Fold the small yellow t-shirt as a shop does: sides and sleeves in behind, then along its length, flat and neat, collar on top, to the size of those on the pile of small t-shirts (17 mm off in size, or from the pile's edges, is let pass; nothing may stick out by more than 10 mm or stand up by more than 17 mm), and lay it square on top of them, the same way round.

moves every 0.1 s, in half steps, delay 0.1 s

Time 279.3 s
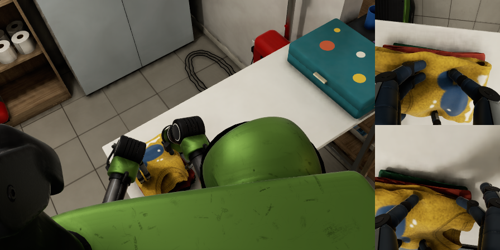C554 R463768405501600500576499435082t500459645i512578646m488539647e504716312 L429768395505600501448502586038t500528646i512473647m488473647e415709295

Lt500501500
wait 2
R500494498
R500490498
R500486498
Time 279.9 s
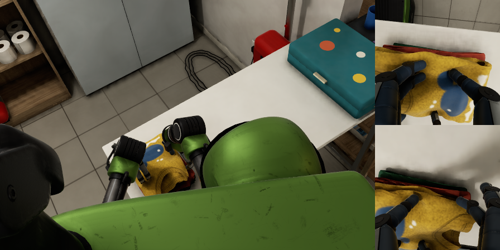C554 R463768405501600500577499436082t500460645i512578646m488539647e504716312 L429768395505600501448502586038t500528646i512473647m488473647e415709295

R498484498
R498482498
R498482498
R498484498
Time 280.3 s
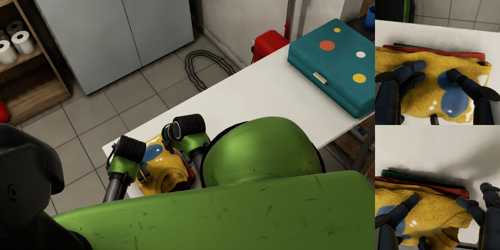C554 R463766405501600500577499436081t500460645i512578646m488539647e504716312 L429768395505600501448502586038t500528646i512473647m488473647e415709295

R497486495
R494486491
R491486486
R489488483500502500500
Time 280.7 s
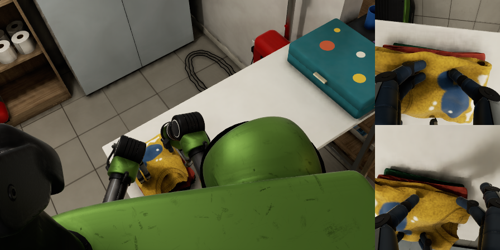C554 R463764405501600500577499436081t500460646i512578646m488539647e504716312 L429768395505600501448502586038t500528646i512473647m488473647e415709295

R489490483500506500500
R488490481500508500500
R486490481500508500500
R486490479500508500500
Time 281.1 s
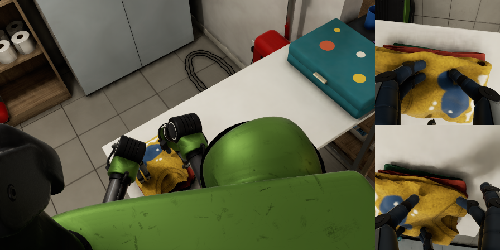C554 R461762402501600500575499434081t500460646i512578646m488539647e504716311 L429768395505600501448502586038t500528646i512473647m488473647e415709295

R486490481500508500500
R489492483500508500500
R492496488500508500500
R495500493
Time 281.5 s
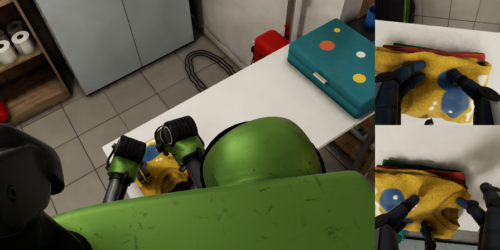C554 R459760399501600500572499430081t500460646i512578646m488539647e504716308 L429768395505600501448502586038t500528646i512473647m488473647e415709295

R497506495
R498514498
R498520498
R500522498
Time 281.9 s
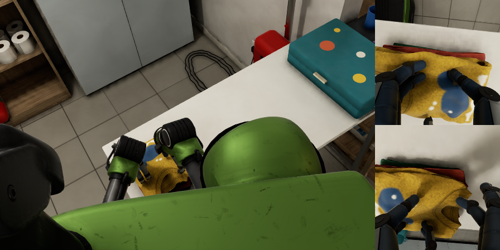C554 R458761399501600500570499429081t500460646i512578646m488539647e505716308 L429768395505600501448502586038t500528646i512473647m488473647e415709295

R500522498
R500520498
R498518498
R498516498
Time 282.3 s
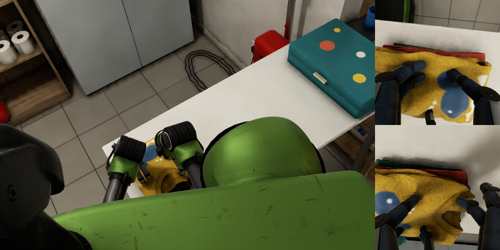C554 R458765399501600500570499429081t500460646i512578646m488539647e505716307 L429768395505600501448502586038t500528646i512473647m488473647e415709295

R498514498
R500512500
R500510500
hold
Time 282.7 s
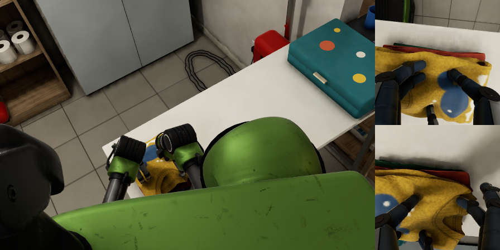C554 R458768399501600500570499429081t500460645i512578646m488539647e505716307 L429768395505600501448502586038t500528646i512473647m488473647e415709295

R500504498500498500500
R502504498500496500500
R504502501500494500500
R506502501500492498500
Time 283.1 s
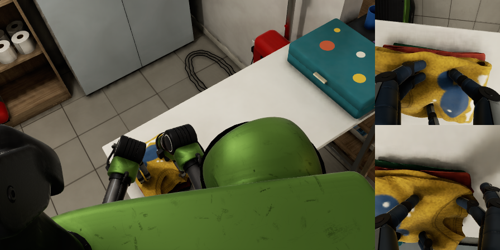C554 R458768399501600500571499429081t500460645i512578646m488539646e505716307 L429768395505600501448502586038t500528646i512473647m488473647e415709295

R506502501500492498500
R506502501500492500500
R506502501500492500500
R506502501500492500500
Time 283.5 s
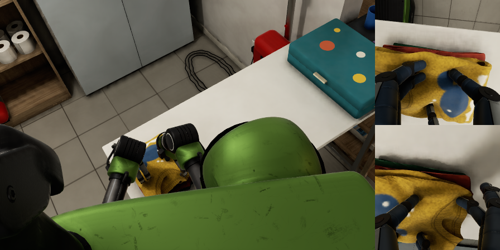C554 R459768399501600500574499433081t500460645i512578646m488539646e505716308 L429768395505600501448502586038t500528646i512473647m488473647e415709295

R506502501500492498500
R506502501
R504502501498496498500
hold
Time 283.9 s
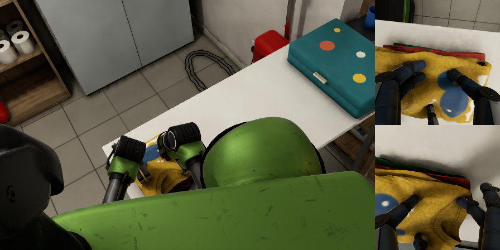C554 R460769400501600500577499436081t500460645i512578646m488539646e505716308 L429768395505600501448502586038t500528646i512473647m488473647e415709295

R502502498500498500500
hold
hold
hold
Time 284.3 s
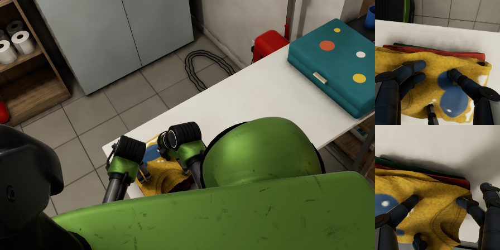C554 R460769400501600500577499437081t500460645i512578646m488539646e505716309 L429768395505600501448502586038t500528646i512473647m488473647e415709295

hold
Lt500500499
Lt500500499
Lt500501500
Lt500500501
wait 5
R502498498 L499498496t500501500
R502492498 L499494496
R502484498 L500486498
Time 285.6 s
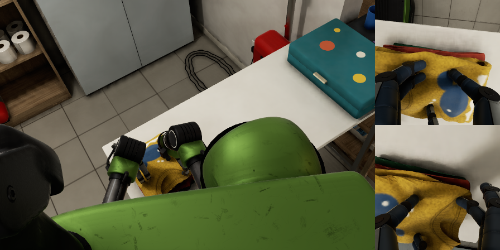C554 R460768400501600500578499437081t500460645i512578646m488539646e505716309 L429767395505600501448502586038t500528646i512473647m488473647e415709295

R500476498 L500476498
R500464498 L500464498
R498456498 L501456496
R498458500 L501460496
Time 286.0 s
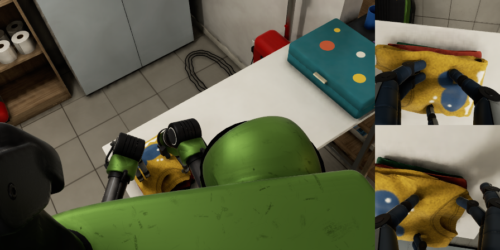C554 R460764400501600500578499437081t500460645i512578646m488539647e505716309 L429763395505600501448502586039t500529646i512473647m488473647e415709295

R495468505498502502500 L503468495
R492470510498504502500 L504472493502500500500
R488470516497504503500 L506470491
R488466518497504503500 L506468491
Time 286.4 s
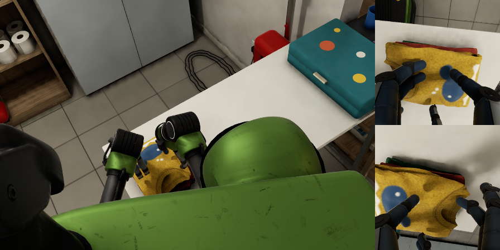C554 R459758401500600499577499436081t500460645i512578646m488539647e504716311 L429758394505600501448501586039t500529646i512473647m488473647e415709295

R488464518497504503500 L506468491
R488464518497506503500 L506468491502500502500
R488464518 L506468489
R490468516500504502500 L504470491
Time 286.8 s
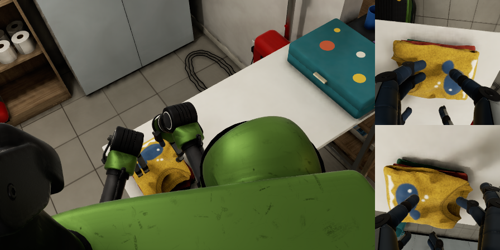C554 R457753405498600497575500434081t500460645i512578646m488539647e502715315 L431752393504600502448500586039t500529646i512473647m488473647e415710294

R491474512500504502500 L504476493
R494484507 L501486494
L501492496
hold
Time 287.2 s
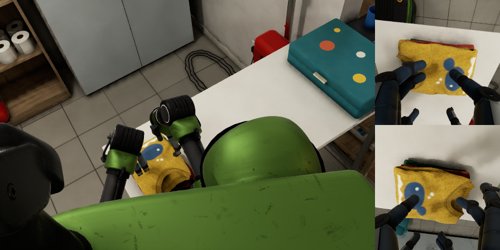C554 R456749407497600497573500432081t500460645i512578646m488539647e501714319 L431749392503600502448500586039t500529646i512473647m488473647e415710294

hold
hold
R498502498500502502500t500489500i500472501m500511500 L500502500
R496506499 L497504503500500498500
R494510501498504502500 L496510509
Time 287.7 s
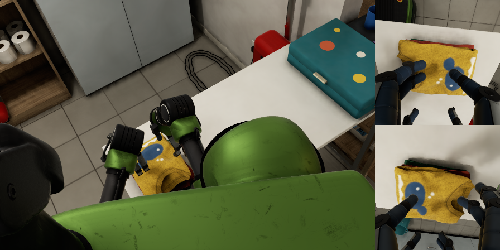C554 R456749407496600497573500432081t500455646i512562648m488544647e501714319 L431749392503600502448500586039t500529646i512473647m488473647e416710294

R491514502498506502500 L493512513503500497500
R489516504497508503500 L492516517503500497500
R487518505497510503500 L490518516503500497500
R487518503497510503500 L490518516503500497500
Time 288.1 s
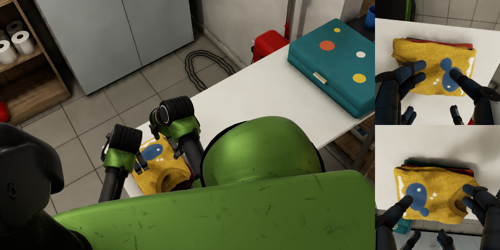C554 R454751408495600495571500429083t500449645i512550647m488550647e500714319 L430751395505600503448500586039t500529646i512473647m488473647e415709295

R487518505497510503500 L490520516503500497500
R487518503497510503500 L490520516503500497500
R487518505497510503500 L492520517503500497500
R487518505497510503500 L492518517503500495500
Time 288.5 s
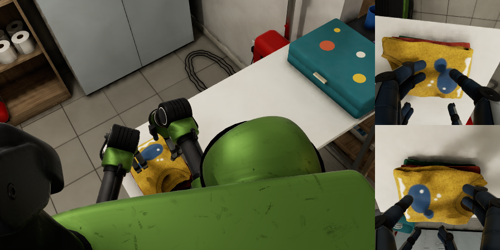C554 R452755409492600494566500425083t500449645i512550647m488550647e500714320 L429755398507600504448500586039t500529646i512473647m488473647e415709296

R489518506499510504500 L492518519
R489518504499510504500 L490516518505500497500
R489518502498508502500 L490516516505500497500
R491514502498508502500 L494514511
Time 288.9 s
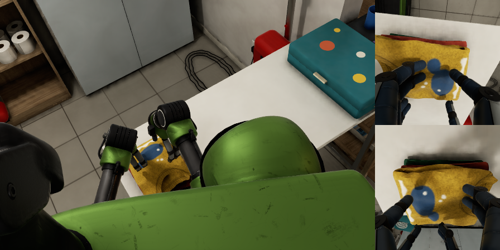C554 R450758410490599493562500421083t500449645i512550647m488550647e499713321 L427758402510599506448500586039t500529646i512473647m488473647e414708298

R493512503 L496512507
R496514501 L497514503500500498500
R498518500 L498518500
R499522496 L498522498
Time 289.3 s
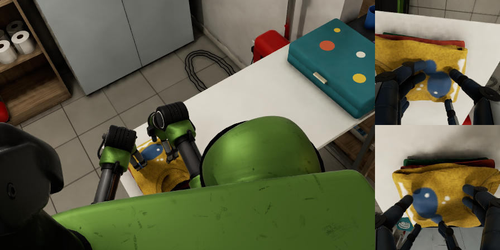C554 R449761411489599492559500419083t500449645i512550647m488550647e499713322 L427761403511599507448500586039t500529646i512473647m488473647e414708299

R499524496 L498524498
R500522498 L498524498
R500520498 L498520498
R500516498 L498518498
